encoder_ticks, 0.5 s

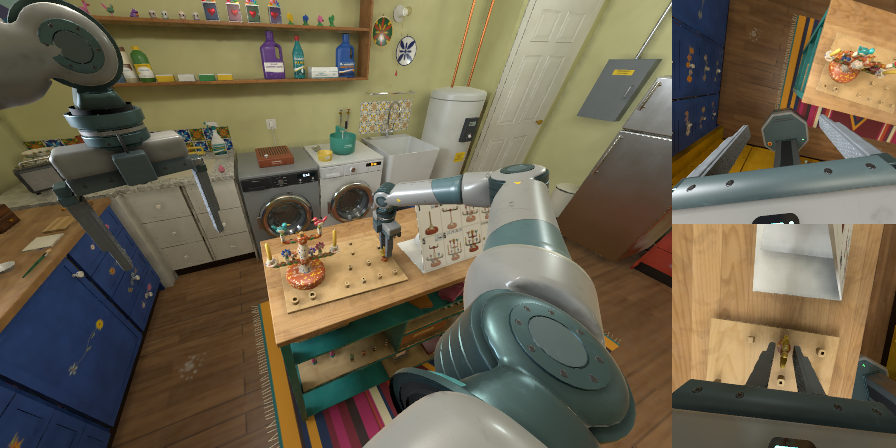R joints 97 81 -119 93 -97 73 -51, 467 -662 62, -6 -13 -99, -91 42 0, 33. L joints 114 8 -84 91 -66 98 -94, 519 -63 430, 0 0 -100, 0 -100 0, 128. Torso joints 797. Camera 120 -63 678, 59 -55 -59, -68 -73 0
3149,2969,697,3105,946,2876,1464,33,3341,2142,1094,3085,1294,3168,979,128,797

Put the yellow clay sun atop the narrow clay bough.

3148,2970,697,3108,942,2875,1472,8,3341,2141,1094,3085,1294,3168,979,128,797
